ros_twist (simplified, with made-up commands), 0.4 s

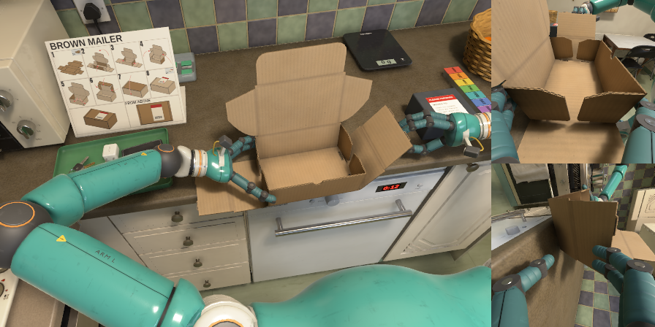R 456 -235 1028, 19 95 -26, 6 25 97, 55, tips 0 -36 146, 12 35 147, -12 35 147. L 449 103 999, 3 -94 -35, -100 -4 1, 126, tips 0 91 136, 12 -90 137, -12 -86 140. Base. Camera -15 184 1617, 62 -5 -79, -14 -99 -5

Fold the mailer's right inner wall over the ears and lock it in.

right_twist: {linear: {x: 0.000, y: -0.001, z: -0.008}, angular: {x: 0.00, y: 0.00, z: -0.02}}
right_gripper: {position: 0.055}
right_thumb: {thumb_x: 0.000, thumb_y: 0.000, thumb_z: 0.000}
right_index: {index_x: 0.000, index_y: 0.000, index_z: 0.000}
right_middle: {middle_x: 0.000, middle_y: 0.000, middle_z: 0.000}
left_twist: {linear: {x: 0.000, y: 0.000, z: 0.000}, angular: {x: 0.00, y: 0.00, z: 0.00}}
left_gripper: {position: 0.126}
left_thumb: {thumb_x: 0.000, thumb_y: 0.000, thumb_z: 0.000}
left_index: {index_x: 0.000, index_y: 0.000, index_z: 0.000}
left_middle: {middle_x: 0.000, middle_y: 0.000, middle_z: 0.000}
cmd_vel: {linear: {x: 0.000, y: 0.000}, angular: {z: 0.000}}
